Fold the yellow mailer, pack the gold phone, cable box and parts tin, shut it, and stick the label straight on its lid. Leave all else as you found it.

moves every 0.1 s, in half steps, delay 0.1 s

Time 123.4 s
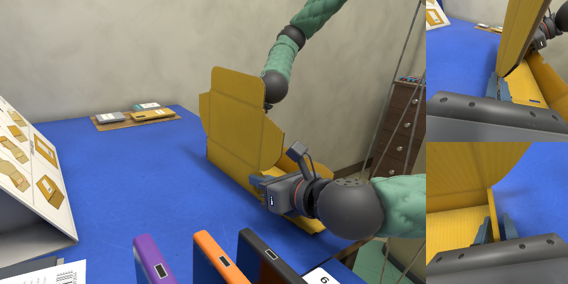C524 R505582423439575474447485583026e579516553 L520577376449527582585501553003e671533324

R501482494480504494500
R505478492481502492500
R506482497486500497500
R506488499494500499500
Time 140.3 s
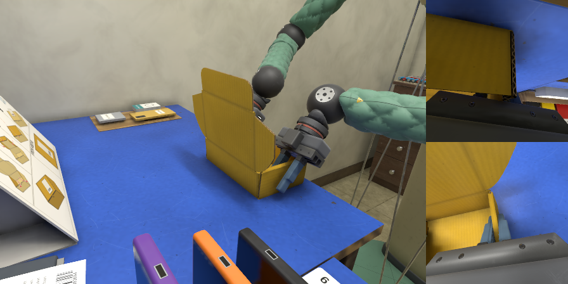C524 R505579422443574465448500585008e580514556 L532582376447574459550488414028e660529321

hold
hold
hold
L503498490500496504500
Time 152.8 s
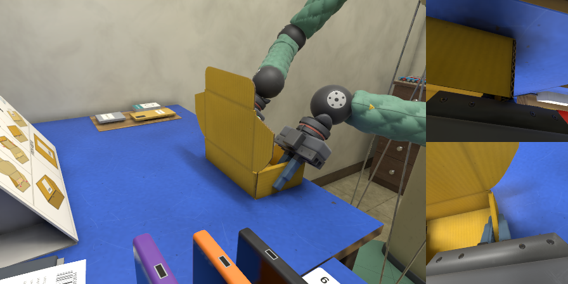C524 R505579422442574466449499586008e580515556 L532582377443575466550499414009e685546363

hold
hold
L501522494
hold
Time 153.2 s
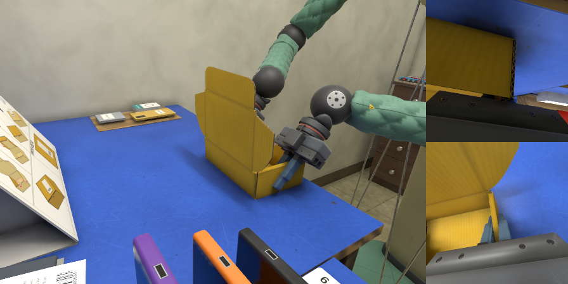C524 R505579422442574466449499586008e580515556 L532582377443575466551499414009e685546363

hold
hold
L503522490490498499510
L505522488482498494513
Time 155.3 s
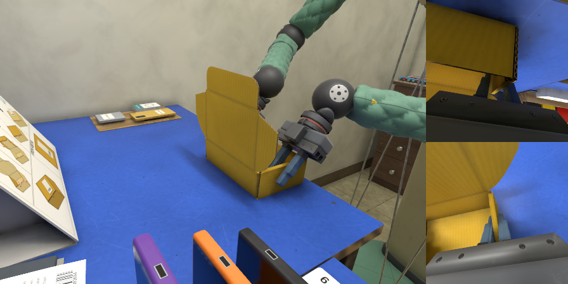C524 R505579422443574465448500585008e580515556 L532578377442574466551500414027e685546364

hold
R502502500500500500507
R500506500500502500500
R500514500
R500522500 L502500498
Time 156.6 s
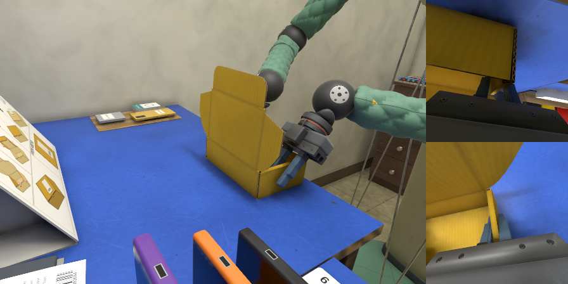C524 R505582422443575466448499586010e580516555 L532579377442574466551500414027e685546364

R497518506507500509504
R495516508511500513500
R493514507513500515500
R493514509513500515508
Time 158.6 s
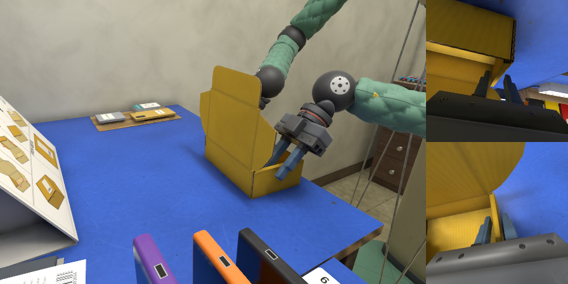C524 R504579422441574468452500588013e581516556 L530572376441574468548500412031e684546361

L525444492527504508500e526496478
L519468486551508515500e543494466
L516482483565510520500e550490454
L514482481569508520500e547486446
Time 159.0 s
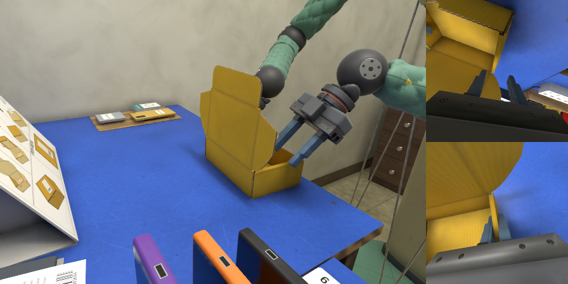C524 R504579422441574468452500588009e581516555 L534562374435575489543524413047e690545356

L514480481570508520500
L514478481569510520500
L514476481569508520500
L512476479569504516500
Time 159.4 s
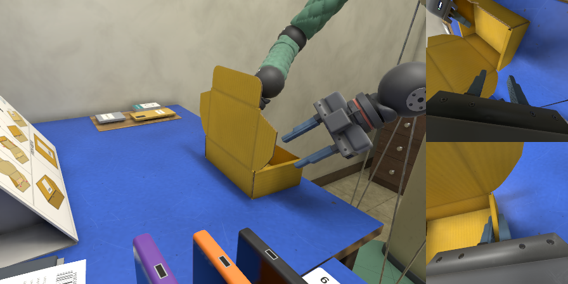C524 R504579422441574468452500588009e581516556 L537557370425559531531572438047e703540340

L510480479566496502500
L506484478565488488500
L501488484560482475500
L499492488555478465500
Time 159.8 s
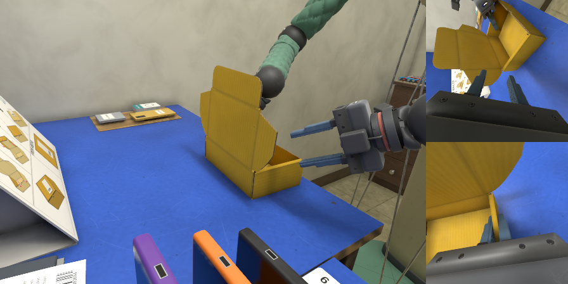C524 R504579422441574468452500588009e581516556 L538554366425545549539589479047e705538337

L499494490554476459500
L499494490552476458500
L499494488550478460500
L497492488552478460500
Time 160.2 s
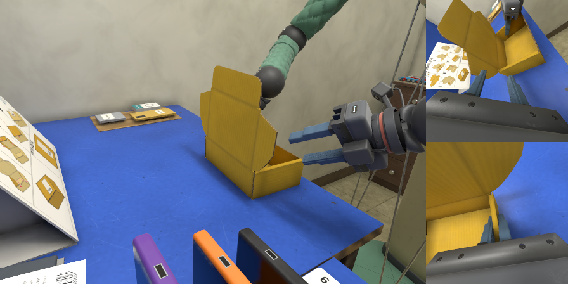C524 R504579422441574468452500588009e581516556 L537553364429547553562577515047e702541342

L497492488552476458500
L497492488550476458500
L497492488552476458500
L495492488552478460500
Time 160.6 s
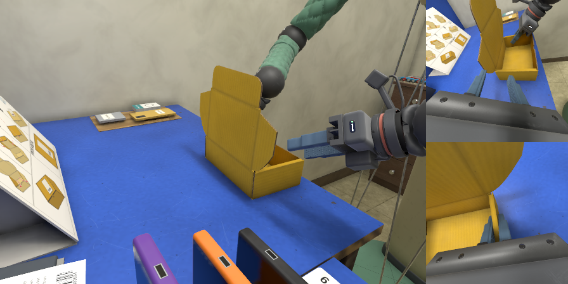C524 R504579422441574468452500588009e581516556 L536552362434546559575543550047e697543347

L476492478548482462500
L449492463541486463500
L417494463526502476500
L402496467511518491500
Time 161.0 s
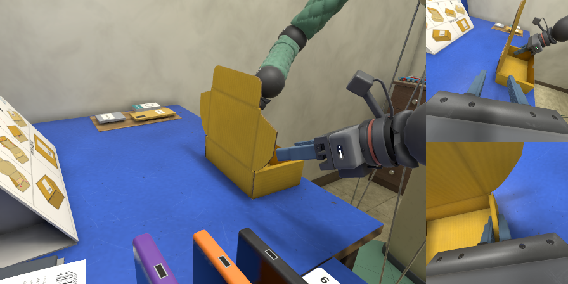C524 R504579422441574468452500588009e581516556 L529551356439543567574503567047e687544350

L432496478502518498500
L477496492
L504496500
L508494503498500502500
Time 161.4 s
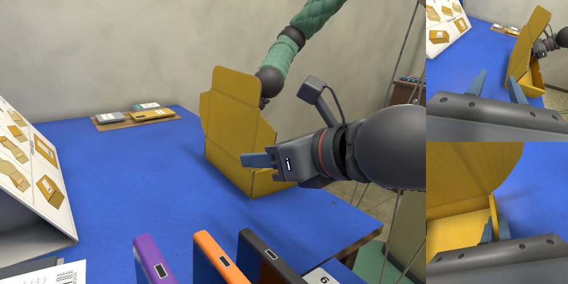C524 R504579422441574468452500588009e581516556 L517551353446542573581500559047e669540343

hold
L500498502500502500500
L485498529500514500500
L475498558500526500500
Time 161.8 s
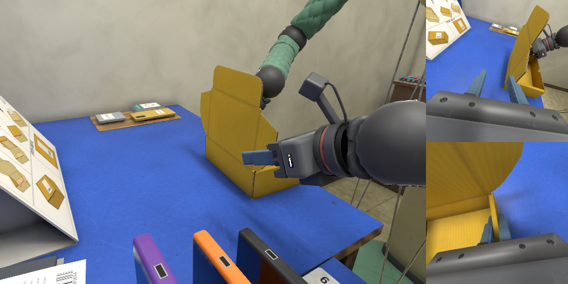C524 R504579422441574468452500588009e581516556 L516551355449542575583500556047e667540342

L498496564500524500500
L538498548
L559496537
R506498501500502500500 L553496539
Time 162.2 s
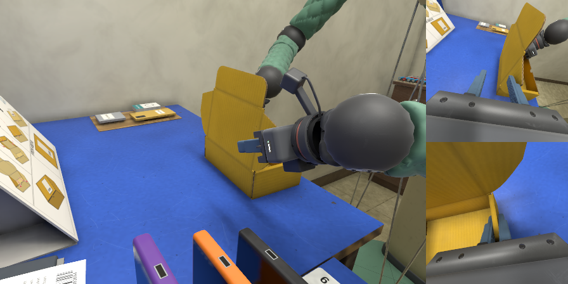C524 R504579422441574468452500588009e581516556 L518551365457543580588500547046e665539343

L528496547
L503500558
L472500564
L451500560502500500482
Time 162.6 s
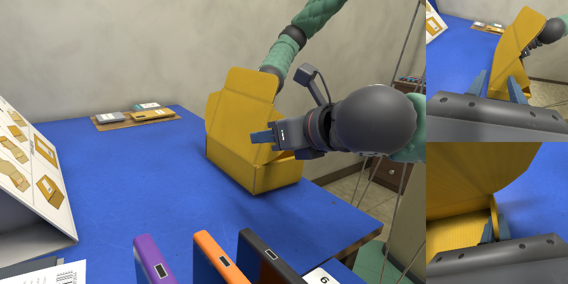C524 R504579423442574467452502588009e582516557 L522551376457543580588500547047e670542348

L456498540
L481496514500498500460
L498496498500498500462
L505496494
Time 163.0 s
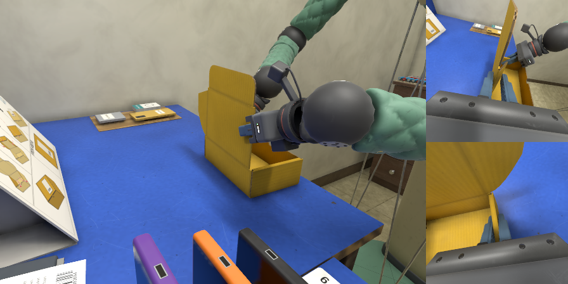C524 R504579422441574468453500588009e582516555 L516551381457543580588500547008e665542351

hold
hold
L500498498
hold
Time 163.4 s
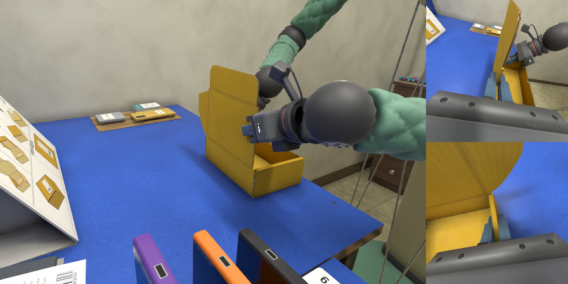C524 R504579422441574468452500588009e581516556 L516551381458542580588500547006e664542351

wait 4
L502494498
hold
hold
hold
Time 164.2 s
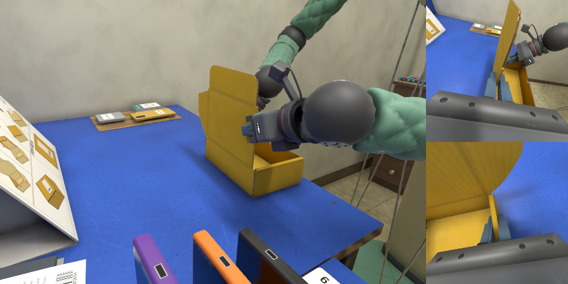C524 R504579422442574467452501588009e581516556 L516551381458543580588500547006e664542351

R502498500502502500521 L502498498
R502494500
R502472500 L504500498
R502444500 L504502500
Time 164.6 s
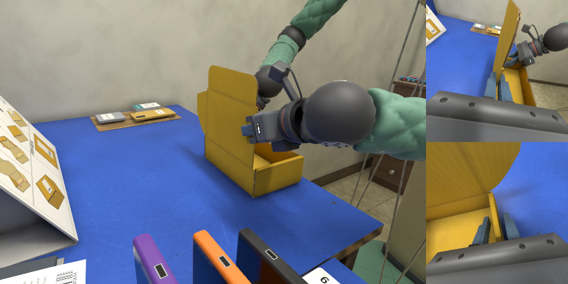C524 R504579423442575468452500588030e581516556 L516551381457542580588500547006e664542351

R507422511500500502500e480476518
R512416527500500500540e481464534 L502498498498500500500
R504432565507498491540e477446556 L502498498
R493450598512498481540e472428572
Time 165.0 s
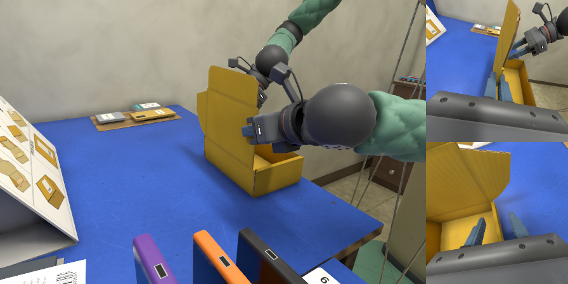C524 R506563427442575468452500588062e579511561 L516551381457542580588500547006e665542352

R482466613514498477522e471418576
R474470614514498477500e472418568
R458478609514498475500
R441488601514498475500
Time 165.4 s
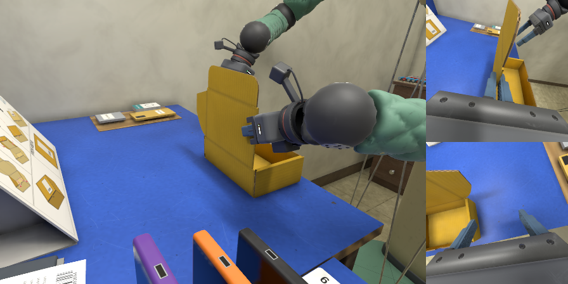C524 R501557450455586476451499587092e574495577 L516551381457542580588501547006e665542351

R426496590514496477500
R416502587514496477500 L502498498
R417506581512498477500
R414504585514498479500
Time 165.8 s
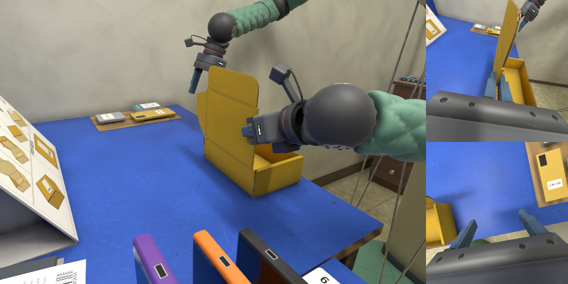C524 R483558471473595484448500586092e567482583 L516551380457542580588500547006e665542351

R414504585514498479500
R414506583514498479500
R417516581514498479500e456492458
R419530579514498479500e452498448
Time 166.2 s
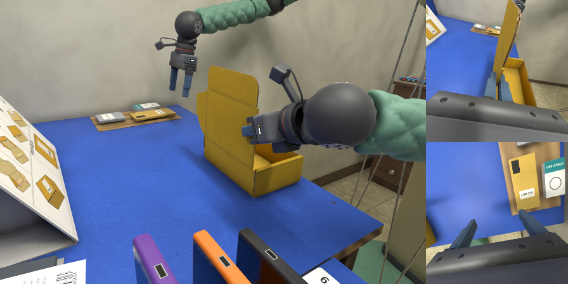C524 R467560487486599492447500585092e562478580 L516551381457542580588501548006e665542351

R425548572512498481500
R436556563511500485500
R460538539507500491500
R489510513
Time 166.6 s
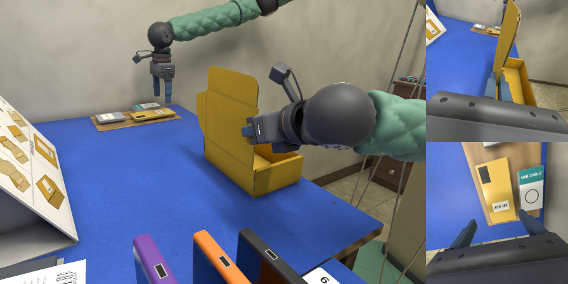C524 R451570501500600499446501584092e554479571 L516551381457542580588500547006e665542351

R504496500502500502500
R506496501
hold
hold
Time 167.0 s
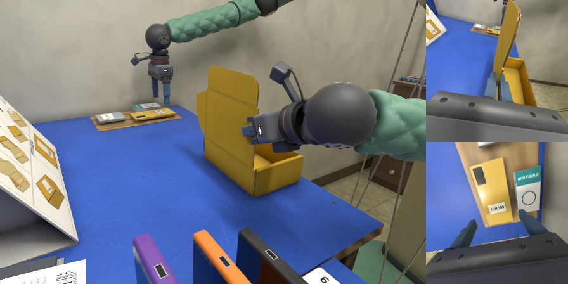C524 R451570502500600500446500584092e553479569 L516551381457542580588501548006e665542351

hold
hold
R502496496 L500500498
hold
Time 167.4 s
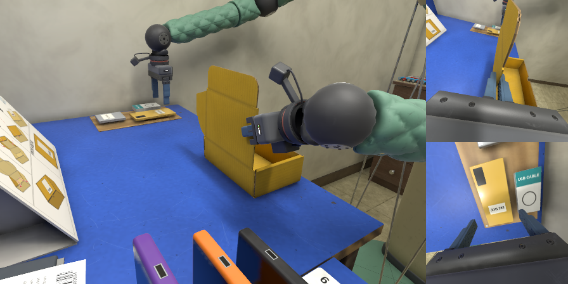C524 R451571502500600500446500584092e553480569 L516552380457542580588500547006e665542351

hold
R502496500
hold
R487510489500500500496
R462534473500502500500
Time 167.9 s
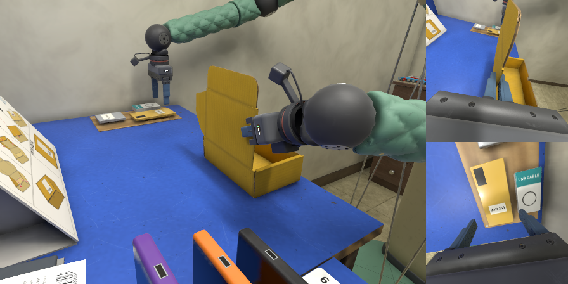C524 R450572501500600500446500584092e552480567 L516552380457542580588501548006e665542351

R459546468 L502498498
R476538480500500500496
R494526495
R504518502
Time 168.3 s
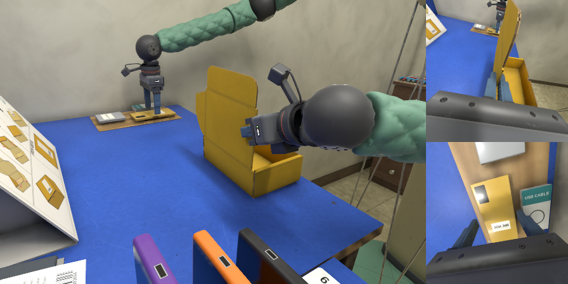C524 R444580497501600500447501585084e549484557 L515552380457542580588500547006e665542351

R506512503
R504506500
R502504498
R500500496
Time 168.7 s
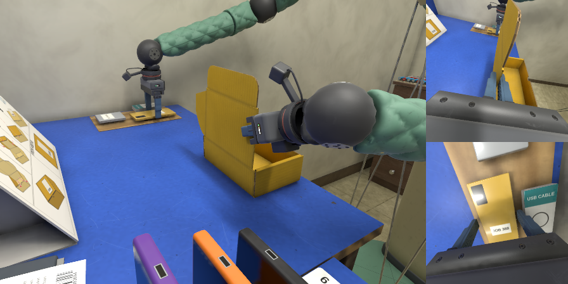C524 R444583498500600500447500585084e549486556 L516552381457542580588501548006e665542351

hold
hold
R504496500500502500496
hold
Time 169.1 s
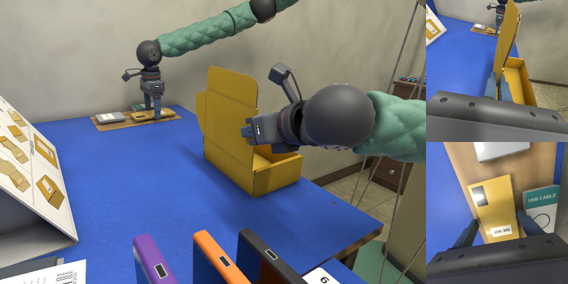C524 R444583497500600500447500585084e549486556 L516552380457542580588500547006e665542351

R504494500502500500496
R502494498
R502496498500500500496
hold
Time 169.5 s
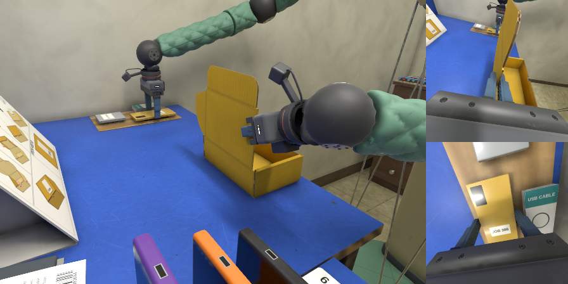C524 R444583497500600500447500585074e549486555 L516552381457542580588501548006e665542351

R502496498500500500496
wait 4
R504496500
hold
hold
R504496500
hold
hold
R513450491500494502500
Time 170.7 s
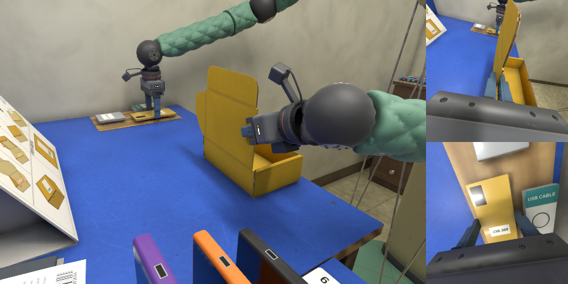C524 R444583497500600500447500585074e549486556 L516552381457542580588500547006e665542351

R526408482500484502500e495468530
R543394466500470500500e497462536
R565414449500458498500e500474526
R576438438500452498500e501486516
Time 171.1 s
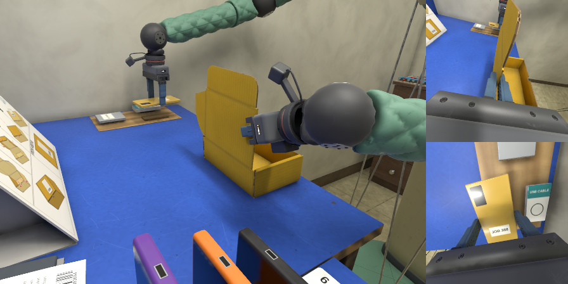C524 R450568492500600500435500576074e550480564 L516552381457542580588501548006e665542351

R580456435500448500500
R582478435500446500500
R584488433500444500500
R582496435500446498500
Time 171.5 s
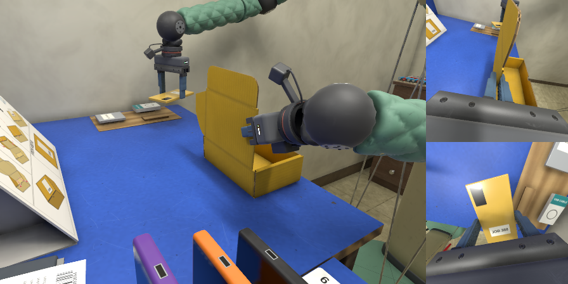C524 R467561479499600500411499546074e552477569 L516552380457542580588500547006e665542351

R582496433500444498500
R584496433500444498500
R582494433500446500500
R582496435500446500500e490506479
